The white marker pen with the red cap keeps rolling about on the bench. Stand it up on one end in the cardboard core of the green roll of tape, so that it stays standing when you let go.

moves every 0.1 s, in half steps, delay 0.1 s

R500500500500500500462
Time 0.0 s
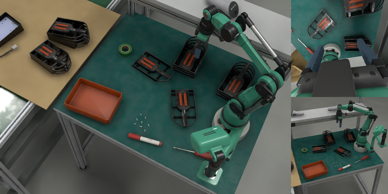C559 R560763456500600500549500587076

R498506490
R496514472500498498500
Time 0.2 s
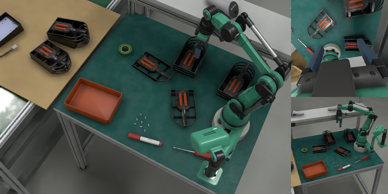C559 R560763456500600500549500587076

R492526449500496498500
R486538427497496496500
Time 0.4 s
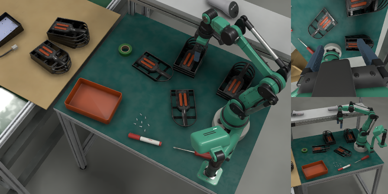C559 R559765452501600500548499588066

R480548414497494496500
R475552409497494496500
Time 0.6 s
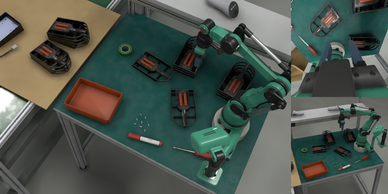C559 R557770444502600500546499589038

R469556408497494494500
R461558409497492494500
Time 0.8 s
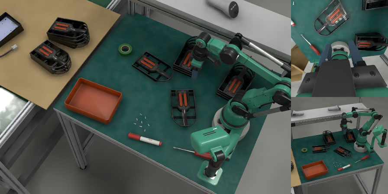C559 R555775434504600499544499590038

R453558412497492494500
R449558419495494495500
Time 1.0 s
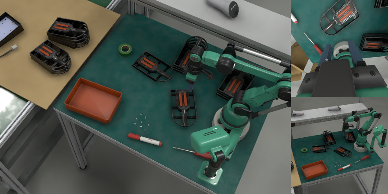C559 R550782424506600499541499591038

R441558422495494495500
R434558428497492496500
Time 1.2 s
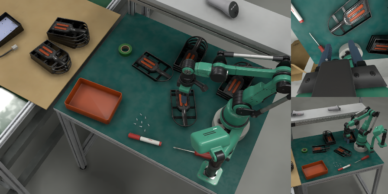C559 R544788416508600498539499592038

R429558434497492496500
R421558440495494495500
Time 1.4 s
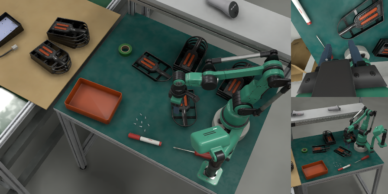C559 R537794408510599498536499593038

R416558447495494495500
R411558451497492496500
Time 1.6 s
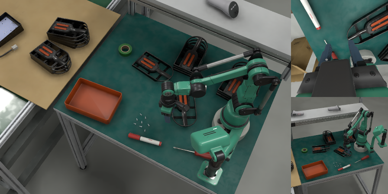C559 R529801402513599496534499594038

R412554459497492496500
R413550465497494496500
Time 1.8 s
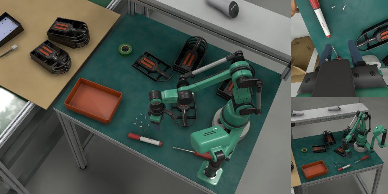C559 R520807397514599496531499595038

R427540475498496498500
R447530484498496498500
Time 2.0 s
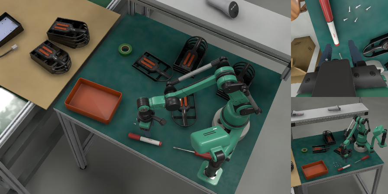C559 R511812394516599496529499596038

R468518491
hold
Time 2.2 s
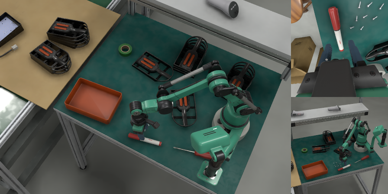C559 R506814392517598495528500596038

hold
R498504500
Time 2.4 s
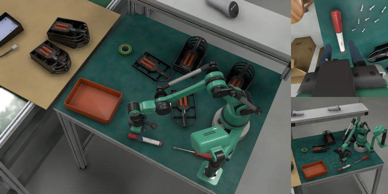C559 R505815392517598495528500596038

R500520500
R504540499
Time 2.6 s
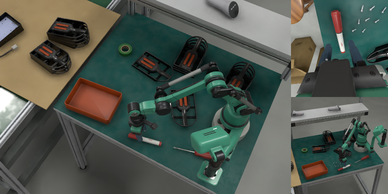C559 R505816392517598495528500596038

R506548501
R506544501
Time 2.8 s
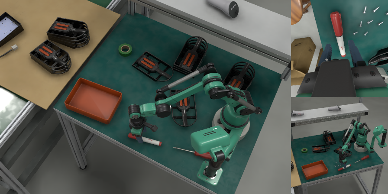C559 R506821392517598495528500596038

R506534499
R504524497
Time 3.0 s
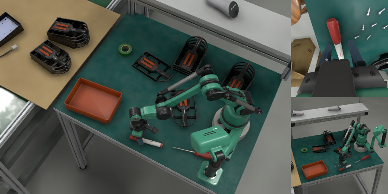C559 R506825392517598495528500596038

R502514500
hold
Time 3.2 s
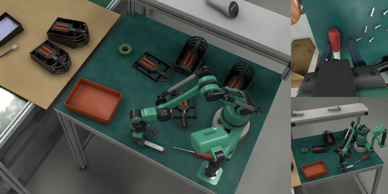C559 R507827392517598495528500596038

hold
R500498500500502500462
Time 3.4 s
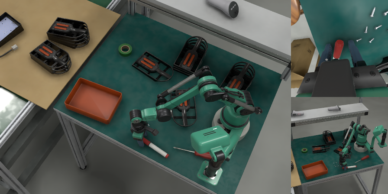C559 R507828392517598495528500596038

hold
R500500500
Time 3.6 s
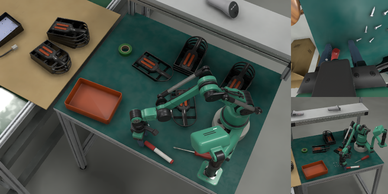C559 R507827392517598495529500596038

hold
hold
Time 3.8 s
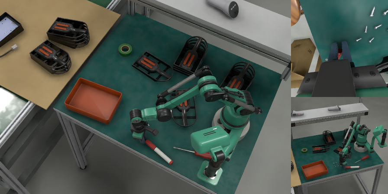C559 R507828392517598495529500596000

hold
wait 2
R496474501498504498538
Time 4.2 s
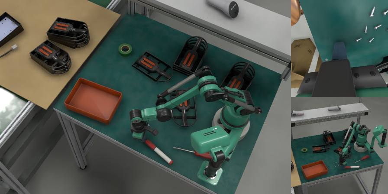C559 R507828392517598495529500596000

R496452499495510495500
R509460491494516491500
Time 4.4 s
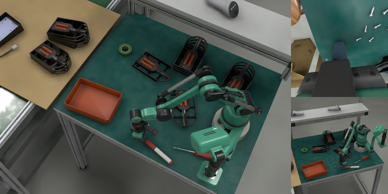C559 R507825392517598494530501595000

R521480482492522487500
R527490477490526485500
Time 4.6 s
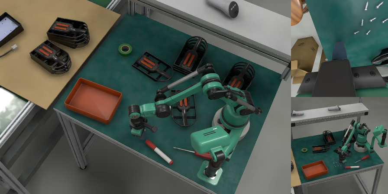C559 R507821391520598491535502594006

R525494480489526483500
R523496482489526482500
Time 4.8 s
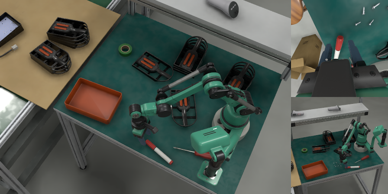C559 R510820389524596485544503590038

R523496482489526482500
R521494482491524481500
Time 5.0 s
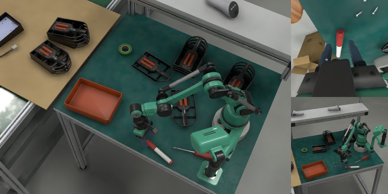C559 R513819387528594479553503585038

R519494483491522481500
R514496488494516487500
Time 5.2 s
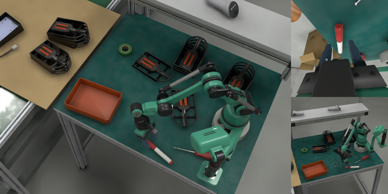C559 R515818385533591473561502579038

R511498492496510490500
R505498495497506494500
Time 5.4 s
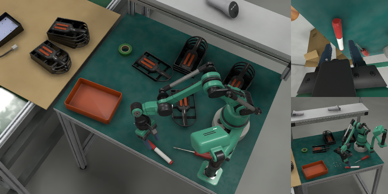C559 R517818383535588468566501575038

hold
hold
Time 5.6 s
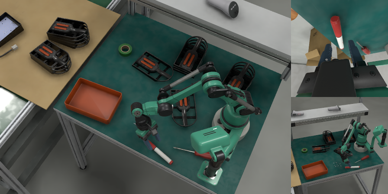C559 R517818383537587466568500574038

R505514495
R513530490
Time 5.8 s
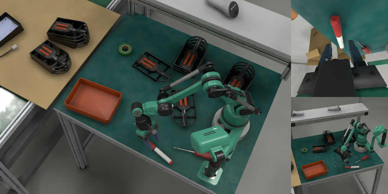C559 R517818383537587466568500573038

R516536485500502500500
R514534488
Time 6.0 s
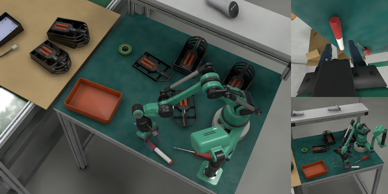C559 R519821382537587466568500573038

R511524490
R507516493
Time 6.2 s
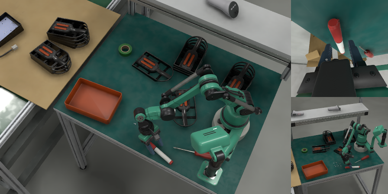C559 R520825380536587466569500573038

R503510495
hold
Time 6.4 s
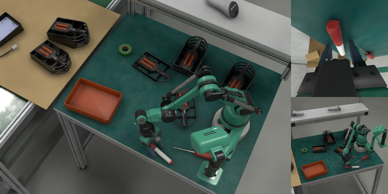C559 R521826379536587466569500573038

hold
R500498502500500500462
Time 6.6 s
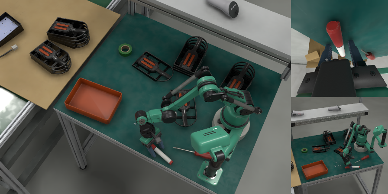C559 R521827379536587466569500573038

hold
R500500500
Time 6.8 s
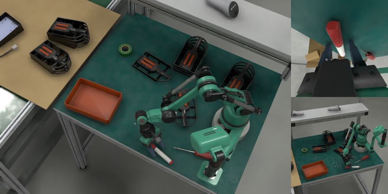C559 R521827379536587466569500573038

hold
hold
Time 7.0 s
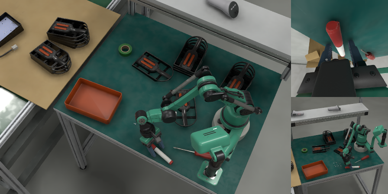C559 R521827379536587466569500573034

hold
hold
